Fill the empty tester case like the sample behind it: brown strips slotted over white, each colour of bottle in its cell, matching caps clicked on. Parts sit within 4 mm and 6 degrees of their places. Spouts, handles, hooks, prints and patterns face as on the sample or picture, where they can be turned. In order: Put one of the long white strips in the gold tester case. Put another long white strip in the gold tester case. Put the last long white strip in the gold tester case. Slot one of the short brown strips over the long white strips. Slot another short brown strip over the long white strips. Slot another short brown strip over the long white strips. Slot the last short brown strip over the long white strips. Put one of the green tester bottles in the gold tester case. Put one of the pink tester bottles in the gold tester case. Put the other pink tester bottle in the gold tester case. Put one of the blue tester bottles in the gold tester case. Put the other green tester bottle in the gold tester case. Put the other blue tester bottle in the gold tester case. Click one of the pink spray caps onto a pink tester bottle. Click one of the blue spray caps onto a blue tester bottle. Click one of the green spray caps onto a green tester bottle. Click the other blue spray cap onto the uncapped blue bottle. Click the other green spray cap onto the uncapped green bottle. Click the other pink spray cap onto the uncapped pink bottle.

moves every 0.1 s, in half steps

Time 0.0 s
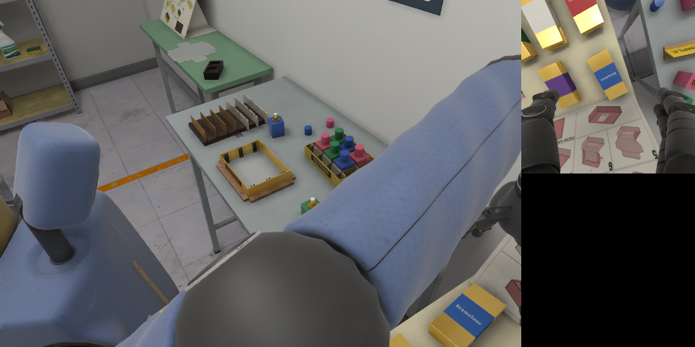C540 R587642345500600500492500600152t500408677i515590678m485590678e496553277

R497498501t500501500i500499500m500499500
R492498514500496500500t500509500i500491500m500491500
R482496533500492500500t500512500i500488500m500488500
R481496535500492500500t500511500i500489500m500489500
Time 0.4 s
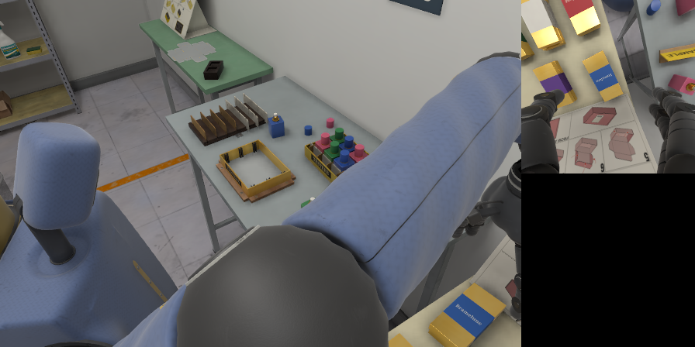C540 R584642349500600500488500599139t500418677i515580679m485580679e496553279

Rt500509499i500490499m500490499
R496498503t500507500i500489500m500489500
Rt500506500i500489500m500489500
Rt500506500i500489500m500489500
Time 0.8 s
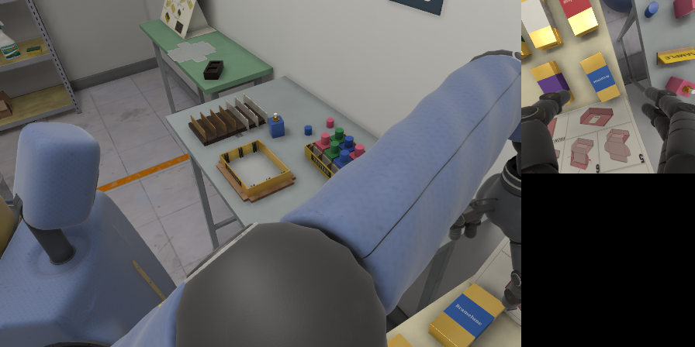C540 R584642350500600500488500599118t500427677i515567678m485567678e495553279

Rt500507500i500489500m500489500
R498496503t500507500i500489500m500489500
R497494505t500508500i500489500m500489500
Rt500508500i500489500m500489500
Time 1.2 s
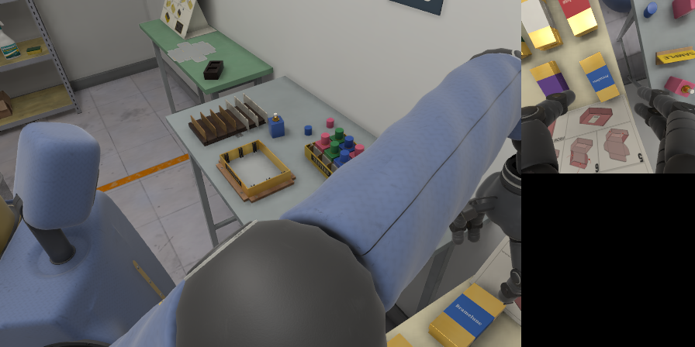C540 R584641351500600501488500599096t500436677i515554678m485554678e495552279

Rt500509500i500489500m500489500
Rt500509500i500488500m500488500
Rt500509500i500488500m500488500
Rt500509500i500488500m500488500
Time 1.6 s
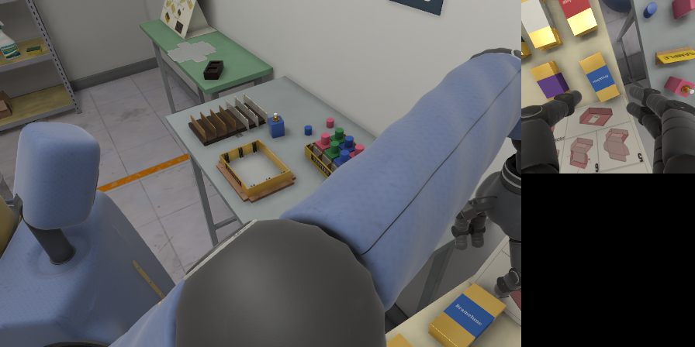C540 R584641351500600501488500599072t500446677i515541678m485541678e495552279

Rt500510500i500488500m500488500
Rt500511500i500487500m500487500
Rt500512500i500487500m500487500
Rt500512500i500487500m500487500
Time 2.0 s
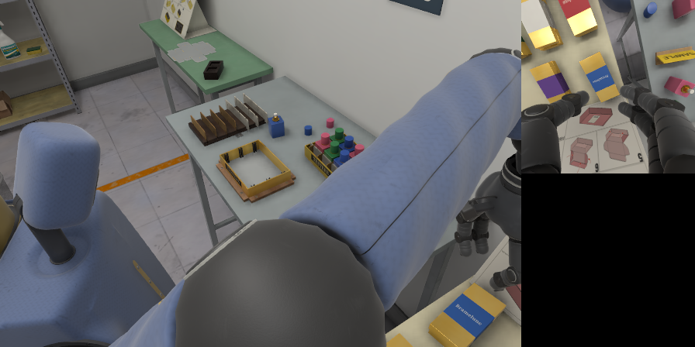C540 R584641351500600500488500599044t500459677i515526678m485526679e495552279

Rt500513500i500487500m500487500 B500500501
Rt500513500i500494500m500494500 B499503508
Rt500513499i500495499m500495499 B496507520
Rt500513499 B494511532
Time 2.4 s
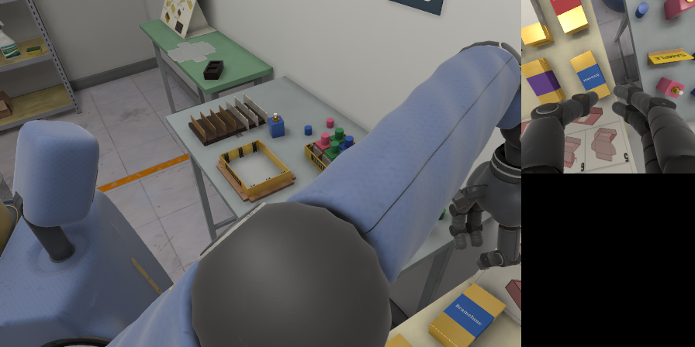C540 R583642361500600501483499599020t500474677i515517678m485517678e497552284

Rt500504498i500495498m500495498 B492514542
Rt500501500i500499500m500499500 B491518552
Rt500501500 B489521561
Rt500513496i500493497m500493497 B487523567
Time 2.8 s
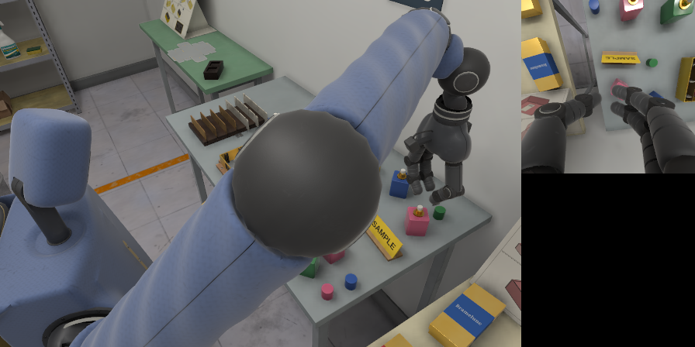C540 R573642402500600501467499594014t500479676i515515678m485515678e501552309

Rt500500501i500500501m500500501 B486524572
Rt500499500i500500501m500500501 B486525575
Rt500506498i500495499m500495499 B485525576
Rt500499500i500502500m500502500 B486525574
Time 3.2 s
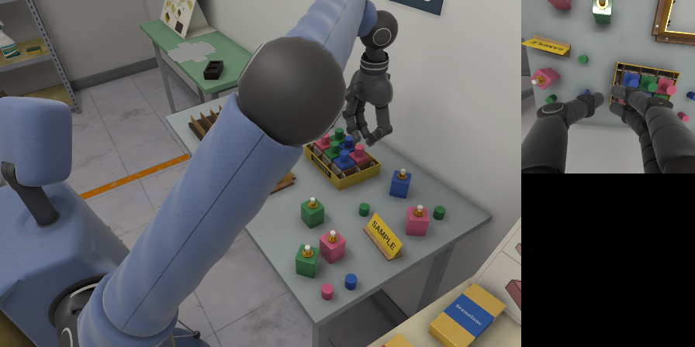C540 R550642453500600500446500584004t500485674i515511677m485511677e501552346

Rt500505498i500497498m500497498 B487524570
Rt500497502i500505501m500505501 B488522565
Rt500499502 B489519558
B491516549
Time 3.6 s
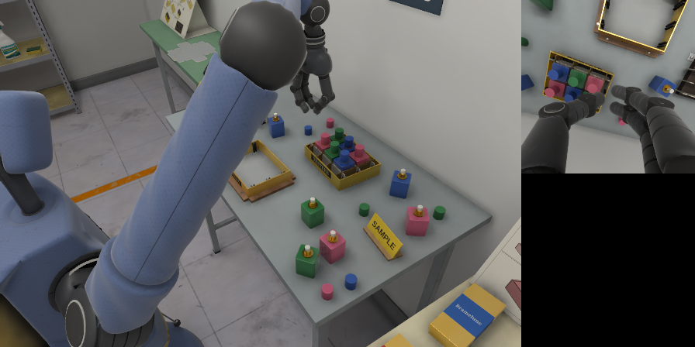C540 R522641491500600500431500572008t500483676i515514677m485514677e494552378

Ri500502501m500502501 B493513538
B495510527
B497506515
hold
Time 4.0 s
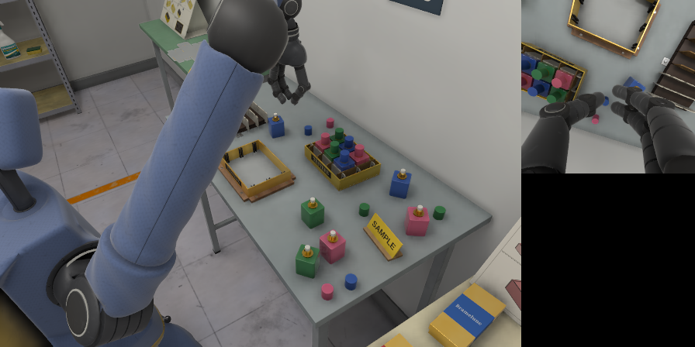C540 R510641504500600500426500567010t500483676i515516678m485516678e489552392

hold
hold
hold
hold
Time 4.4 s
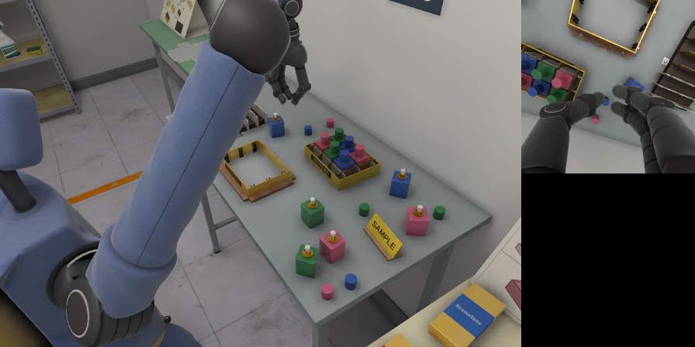C540 R510641503500600500426500567010t500483676i515516678m485516678e489552392

hold
hold
hold
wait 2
Re510498503
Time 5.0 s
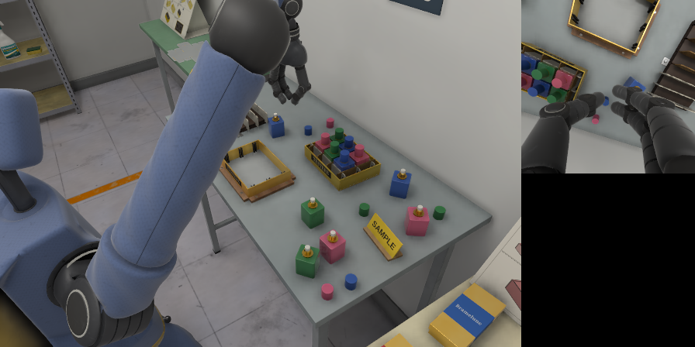C540 R510641503500600500426500568010t500483676i515516678m485516678e489552392

Re514494503
Re514494503
Re514494503
R497500501e517492502
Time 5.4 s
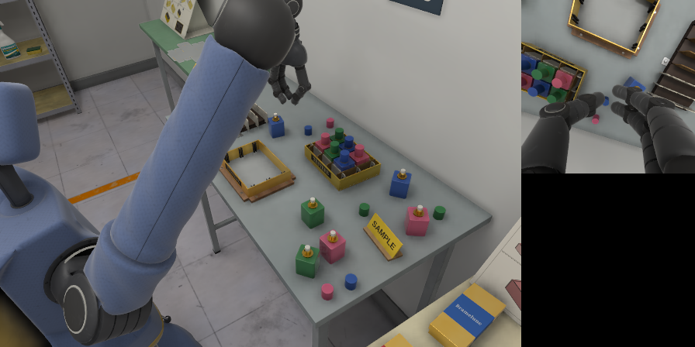C540 R510641503500600500426500568010t500483676i515516678m485516678e491550392

Re517490502
Re517488502
Re520488502
Re521486503
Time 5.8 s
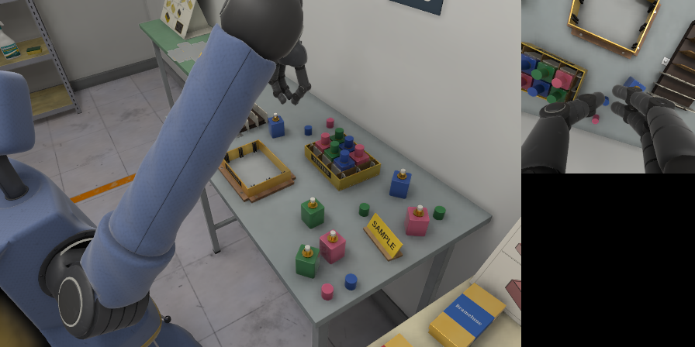C540 R510642503500600500426500568010t500483676i515516678m485516678e494547392

Re521486503
R497498498e524484502
Re524484502
Re523482504
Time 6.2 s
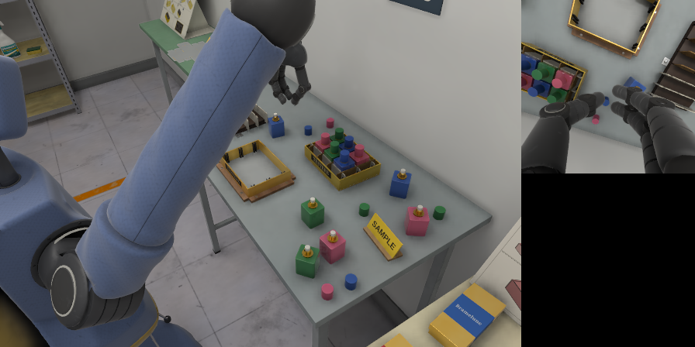C540 R510642503500600500426500568010t500483676i515516678m485516678e498542392

Re522482505
Re522482505
Re522482505
Re522482505
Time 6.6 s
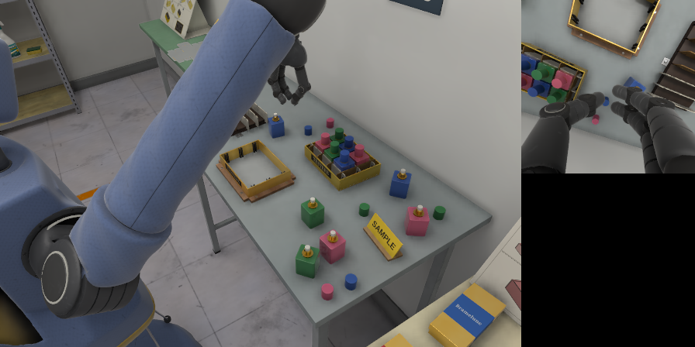C540 R510642503500600500426500568010t500483676i515516678m485516678e502537392

Re522482505
Re522482505
Re521482507
Re521482507
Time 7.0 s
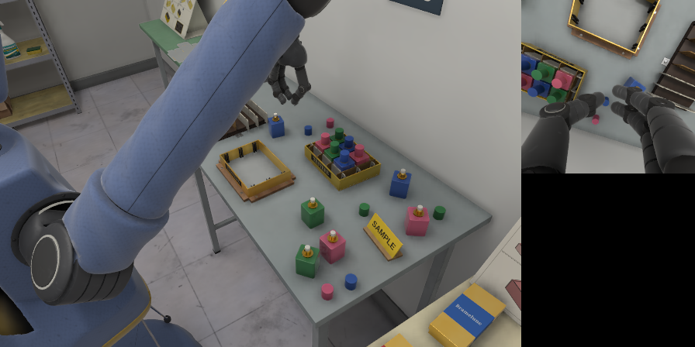C540 R510642503500600500426500568010t500483676i515516678m485516678e507532393

Re518482508
Re518484508
Re518484508
Re518482508
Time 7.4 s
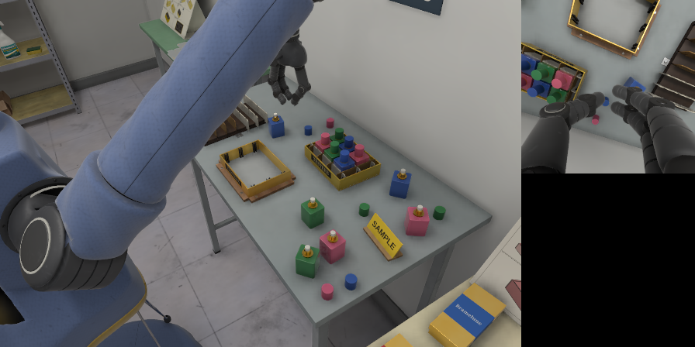C540 R510642503500600500426500568010t500483676i515516678m485516678e510527395

R496496500e518482508
Re517484510
R498496499e516484509
Re516484509
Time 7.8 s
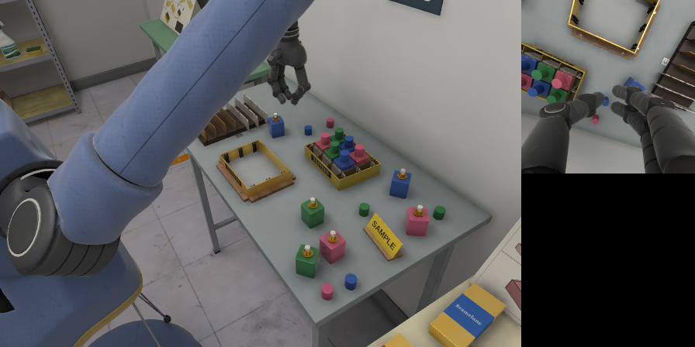C540 R510642503500600500426500568010t500483676i515516678m485516678e513523397

Re516484509
Re515484510
R496496500e515484510
Re513486509
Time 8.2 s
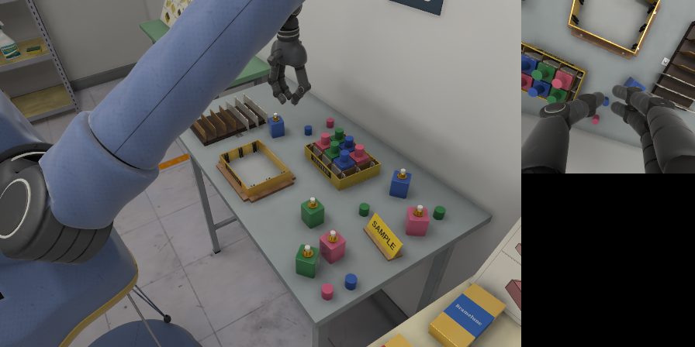C540 R510642503500600500426500568010t500483676i515516678m485516678e516518399

Re511488509
Re510492508
Re510494506
Re509494505
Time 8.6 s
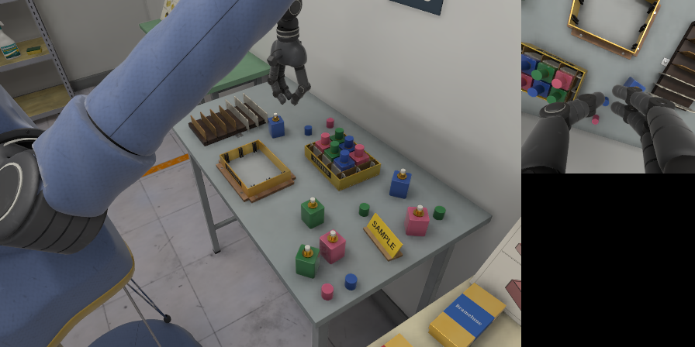C540 R510642503500600500426500568010t500483676i515516678m485516678e518515400

Re506494506
hold
Re505500503
hold
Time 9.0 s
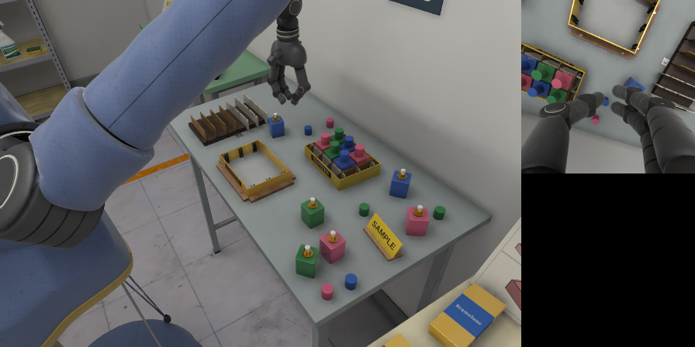C540 R510642503500600500426500568010t500483676i515516678m485516678e518514401

R497494501e505500503
Re505502503
hold
R497498498
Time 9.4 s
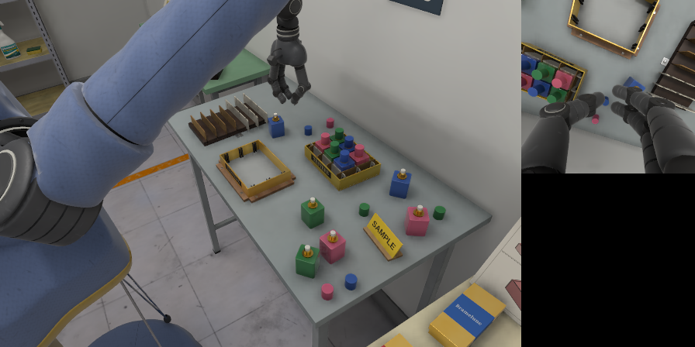C540 R510642503500600500426500568010t500483676i515516678m485516678e519513401

hold
hold
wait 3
R497498501e504502505
Re504498505
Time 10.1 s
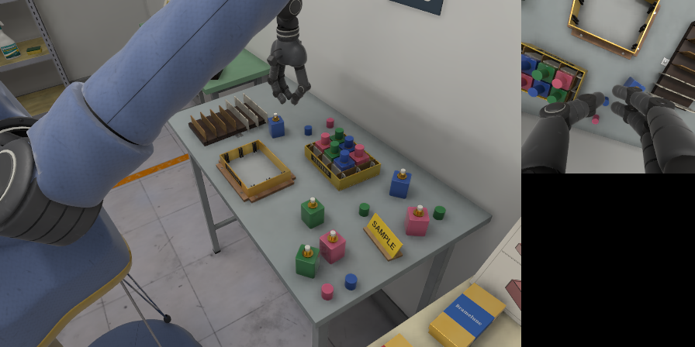C540 R510642503500600500426500568010t500483676i515516678m485516678e519513401

Re506498506
Re506498506
Re508496507
Re508494507
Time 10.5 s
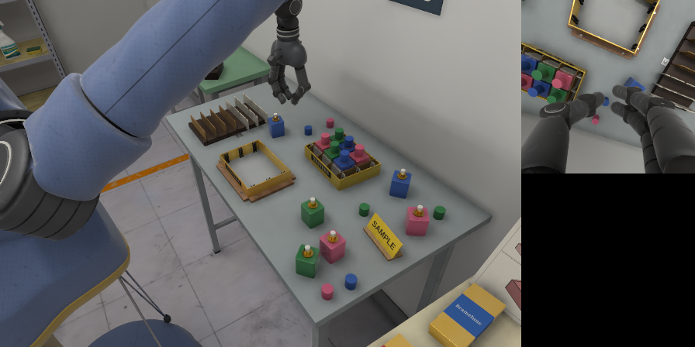C540 R510642503500600500426500568010t500483676i515516678m485516678e520511402

Re510494508
Re509494509
Re509492509
Re510490510
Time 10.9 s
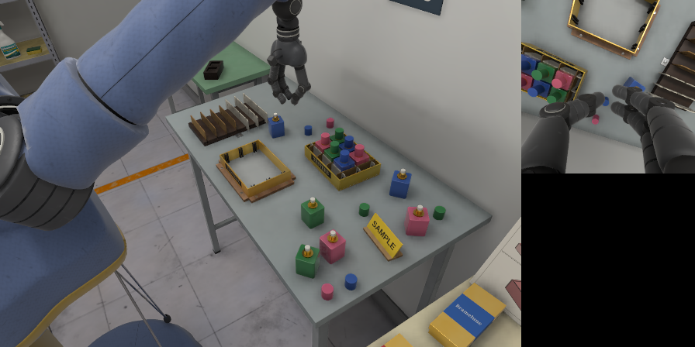C540 R510642503500600500426500568010t500483676i515516678m485516678e521508404

Re510490510
R496498500e510490510
Re510490510
Re510488510
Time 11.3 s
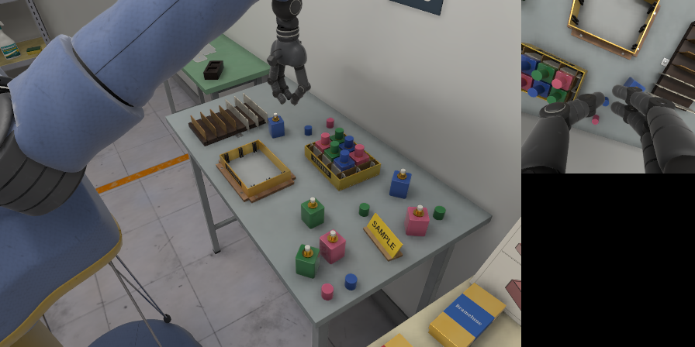C540 R510642503500600500426500568010t500483676i515516678m485516678e523505406

Re509490512
Re510492510
Re510492510
Re509490512
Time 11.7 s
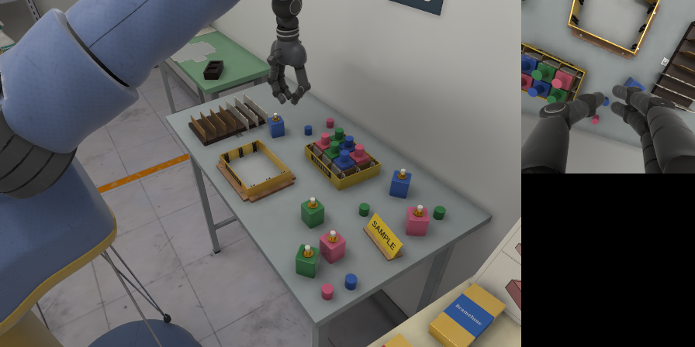C540 R510642503500600500426500568010t500483676i515516678m485516678e524502408

Re509490512
Re509490512
Re509490512
Re507488513
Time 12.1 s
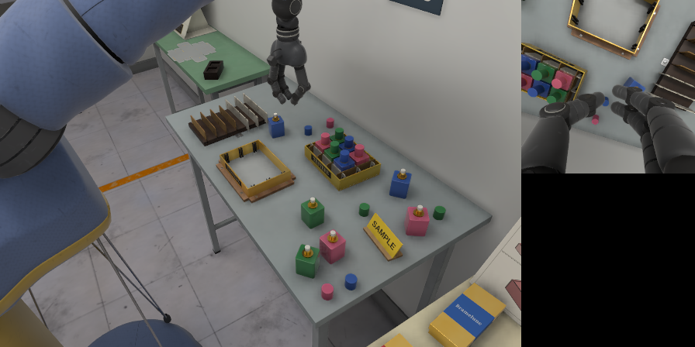C540 R510642503500600500426500568010t500483676i515516678m485516678e526498411

Re507490513
R496498500e508492511
Re508492511
Re507490513
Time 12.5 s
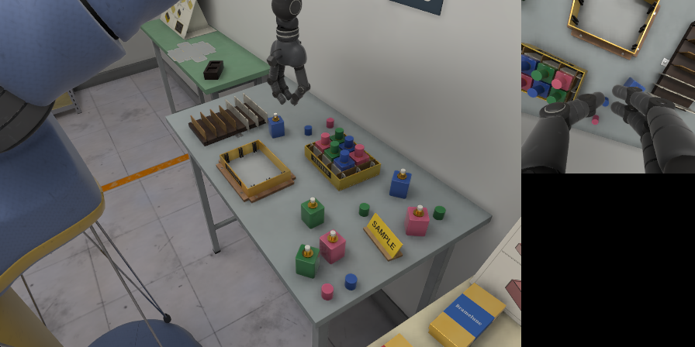C540 R510642503500600500426500568010t500483676i515516678m485516678e527495413

Re507490513
Re505490512
R496496500e506492510
Re506492510
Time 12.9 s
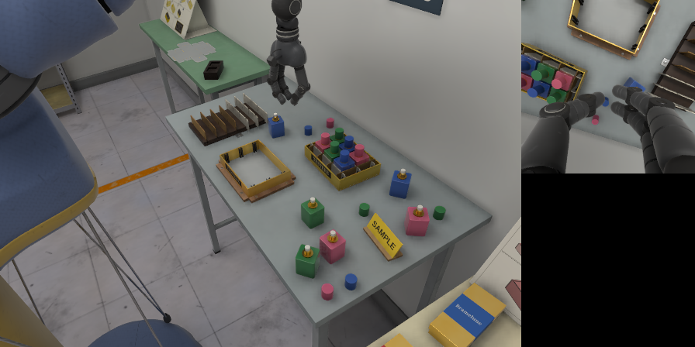C540 R510642503500600500426500568010t500483676i515516678m485516678e528492416

Re505490512
Re505490512
Re503490511
Re504494509
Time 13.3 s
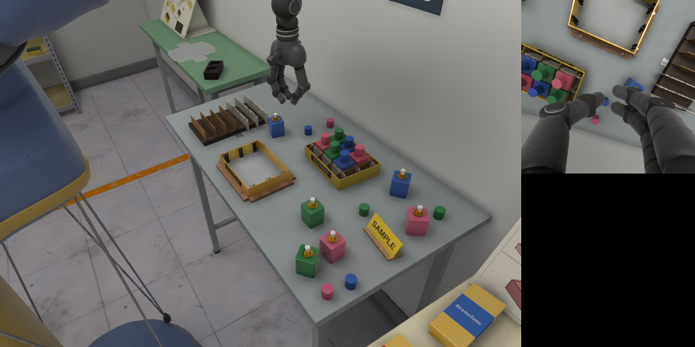C540 R510642503500600500426500568010t500483676i515516678m485516678e528488419

Re505498507
Re503496506
Re501496507
Re502498505
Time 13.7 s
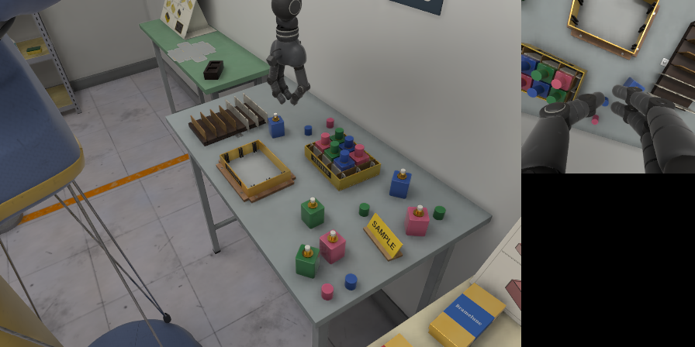C540 R510642503500600500426500567010t500483676i515516678m485516678e529487420

hold
Re500498504
R497494498e500498504
Re501500503
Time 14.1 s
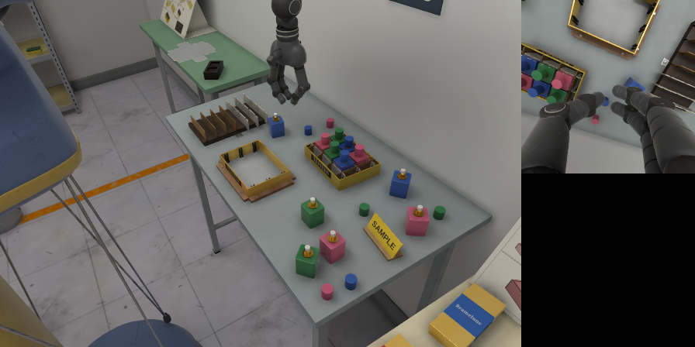C540 R510642503500600500426500567010t500483676i515516678m485516678e529485421

Re502504501
R497496501
hold
hold
